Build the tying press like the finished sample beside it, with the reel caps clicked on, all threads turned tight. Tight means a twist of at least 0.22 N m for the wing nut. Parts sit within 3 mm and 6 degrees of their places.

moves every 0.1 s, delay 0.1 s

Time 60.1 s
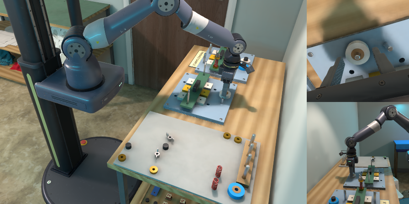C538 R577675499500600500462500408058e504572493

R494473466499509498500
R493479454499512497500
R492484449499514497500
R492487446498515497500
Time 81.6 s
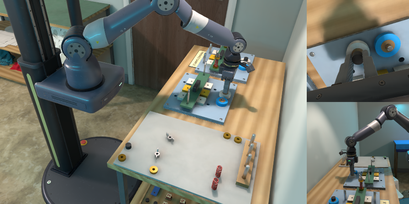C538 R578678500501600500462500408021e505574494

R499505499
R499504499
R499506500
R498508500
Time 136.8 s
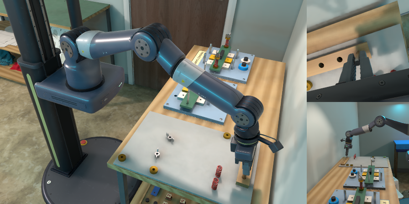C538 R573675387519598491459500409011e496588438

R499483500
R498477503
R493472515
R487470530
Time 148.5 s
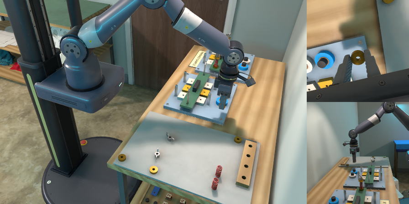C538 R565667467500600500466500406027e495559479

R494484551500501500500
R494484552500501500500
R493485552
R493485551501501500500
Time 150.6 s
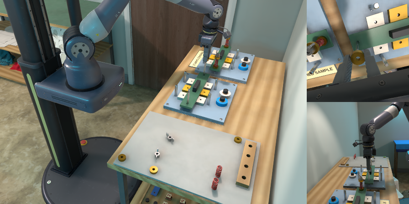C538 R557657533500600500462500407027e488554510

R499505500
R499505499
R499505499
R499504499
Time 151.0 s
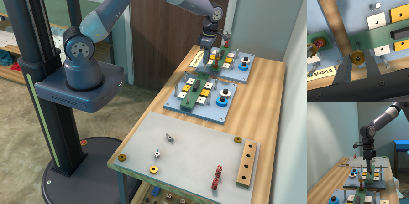C538 R557660533500600500462500407027e489555510

R499504500
R499505500
R499505500
R499505499
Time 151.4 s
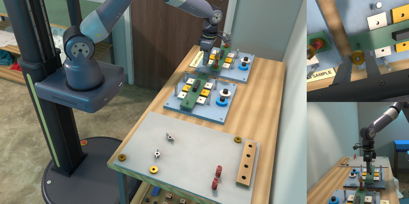C538 R557662534500600500462500407027e490557510

R499504499
hold
hold
hold
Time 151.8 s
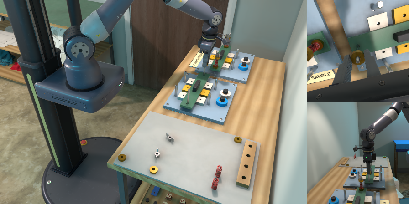C538 R557664533500600500462500407027e491557510

R499508500
R499518500
R499527499
R500527499
R499522499
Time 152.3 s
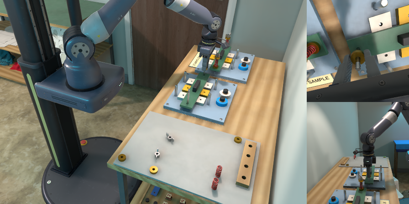C538 R557673533500600500462500407027e494562512

R499512500
R499504500
hold
R499499499
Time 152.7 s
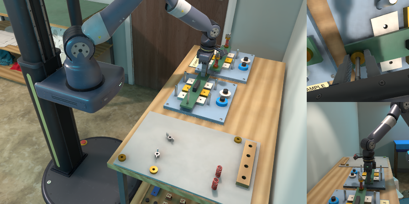C538 R557678533500600500462500407027e496564512

hold
R499499499500500500510
R499499500500500500509
hold
hold
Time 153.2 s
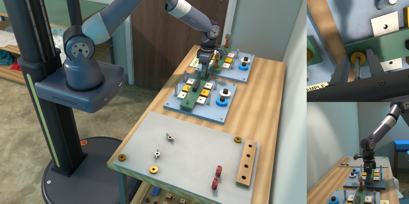C538 R557678534500600500462500407036e496564512

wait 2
R499490499
R499480499
R499468499
R499462500
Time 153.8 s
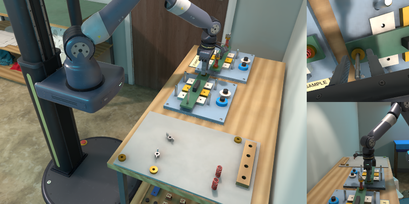C538 R557670533500600500462500407036e493560511

R499459500
R499459498
R501460488
R503465475
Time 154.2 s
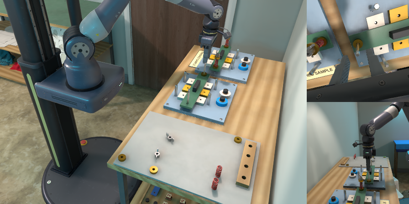C538 R558653532500600500462500407036e487552508

R505479462
R507493453
R508504448499499500500
R509508447
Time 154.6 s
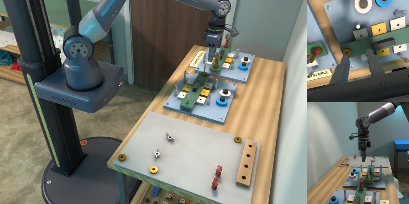C538 R561648513500600500463500407036e487550499

R508512448
R508514448
R508516450500499500500
R508517450500499500504
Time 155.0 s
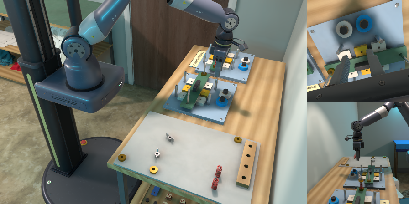C538 R566655491500600500464500407036e492554489

R507516451
R507516450
R508517450500499499500
R508517451
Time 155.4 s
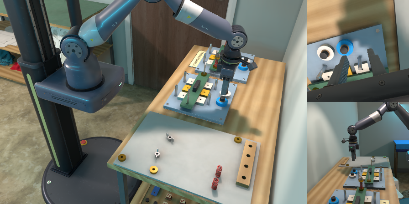C538 R570662470500600500464500407040e497561478

R508517451
R507517451499500500500
R507518452499499500500
R507517455
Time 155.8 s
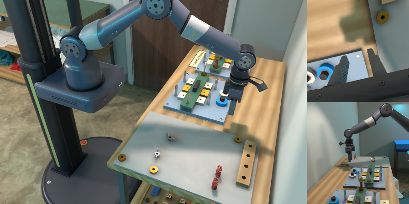C538 R574670449500600500465500406040e502571468

R506516459
R505516464
R504513475
R502511483
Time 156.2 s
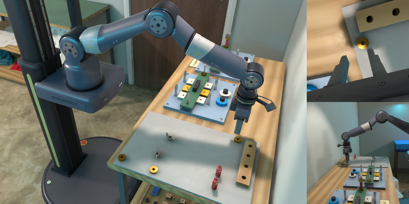C538 R577677434500600500466500406040e505582459

R501505492
R500501497
hold
hold
hold
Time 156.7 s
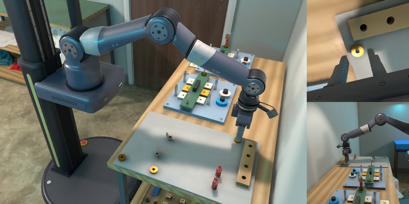C538 R578679432500600500466500406040e505584458

hold
R499500501
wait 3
R499507500500499500500
R499515500
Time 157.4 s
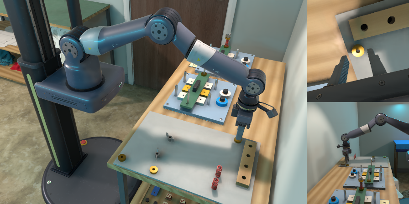C538 R578679432500600500466500406040e505585458

R499518500
R499515500
R499508500
hold
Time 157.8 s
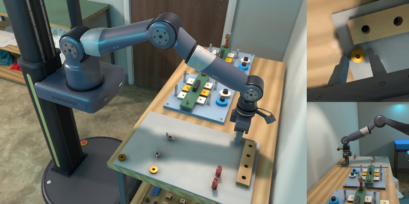C538 R578687432500600500467500406040e507589458

hold
R499499500500500500460
hold
hold
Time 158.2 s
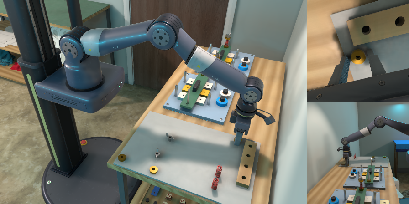C538 R578687432500600500467499406029e507589458

hold
hold
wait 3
R499491500
R498482501
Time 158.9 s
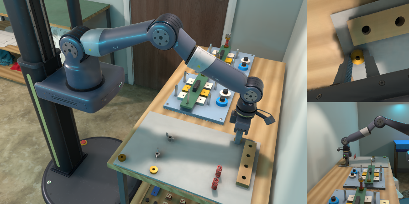C538 R578686432500600500467499406025e506588458

R490471509
R480466519501501500500
R472465528
R468470532500501500500
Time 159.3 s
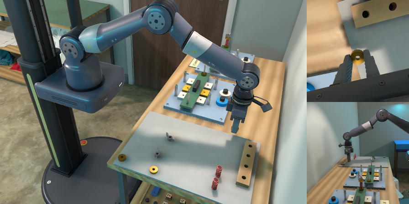C538 R570672439500600500466500406025e500571462

R465474535500501500500
R464476535
R464477536500501501500
R464477536500502501500
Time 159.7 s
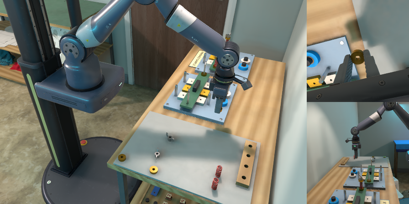C538 R555662454500600499464500407025e489553471

R463478537
R464481536501501500500
R464486536501501500500
R468492531
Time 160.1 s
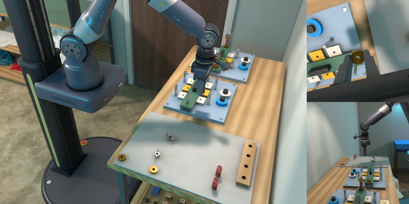C538 R539654469501600500462500407025e475540479

R478501522500501501500
R487508513
R494507505
hold
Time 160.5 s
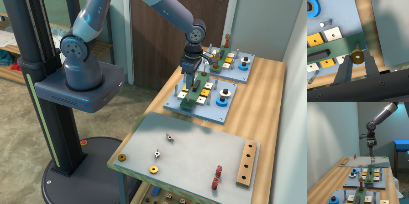C538 R533656476500600500462499408025e472538482

hold
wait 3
R500500499
hold
R499500499
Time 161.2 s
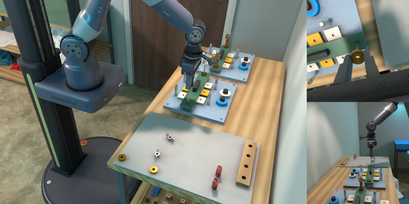C538 R533656476500600500462500408025e472538482

hold
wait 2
R499501501
R498503501500500499500
R498505501
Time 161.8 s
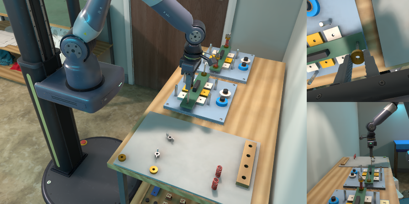C538 R533657476500600500462500408025e473538482

R498505500
R499505500
R500505500
R500505500
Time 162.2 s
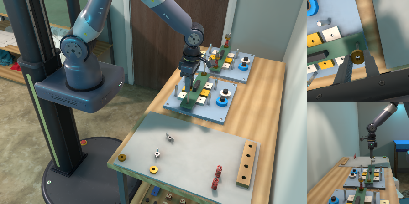C538 R533659476500600500462500408025e474539482

R499505499
R499505499
R499505500
R499505500
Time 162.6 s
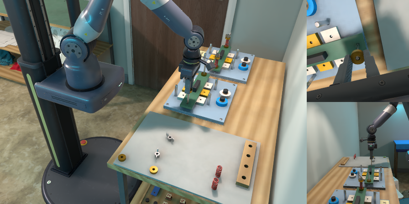C538 R533662476500600500462500408025e476540482

R499505500
R499504499
R499503499
hold
